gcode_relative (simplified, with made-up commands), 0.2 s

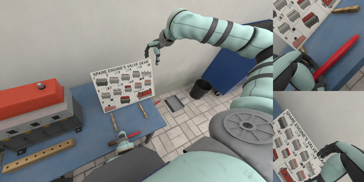R 475 -314 1092, -5 1 -100, 99 15 -5, 66, tips 13 1 104, 17 78 105, 3 83 105. L 284 -64 706, 1 0 -100, -100 5 -1, 6, tips 15 -26 90, 15 -51 91, 5 -38 53. Base. Head -26 47. Camera 110 -38 1397, 55 -30 -78, -44 -90 4

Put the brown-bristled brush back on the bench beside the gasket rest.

T1 G91 G1 X37.1 Y17.9 Z-17.1 A-0.3 B3.5 C-3.6 S45.1
T1 M100 (thumb) 0.1 7.5 -0.1
T1 M100 (index) 0.0 -6.9 -0.1
T1 M100 (middle) 0.0 -6.7 0.0
T2 G91 G1 X-0.3 Y7.3 Z27.1 A0.0 B0.0 C0.0 S6.6
T2 M100 (thumb) -0.4 1.4 -0.6
T2 M100 (index) 0.0 -1.1 -0.7
